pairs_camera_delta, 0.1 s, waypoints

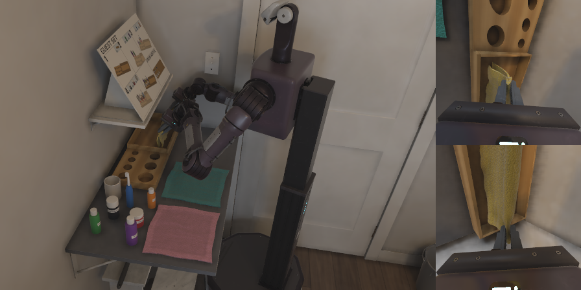R -232 -187 2046, -67 45 59, -73 -56 -40, 8. L -261 -66 1871, -66 46 59, -73 -55 -40, 8. Base. Camera 1160, 7 -82 -57

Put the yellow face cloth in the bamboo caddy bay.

R: position x=-1 y=+11 z=+7 rotation rx=-0.5 ry=+1.4 rz=-1.2 grip=-1 | L: position x=+0 y=+12 z=+7 rotation rx=-0.6 ry=+1.1 rz=-0.9 grip=-1 | base forward=+0 left=+0 turn_left=+0.0
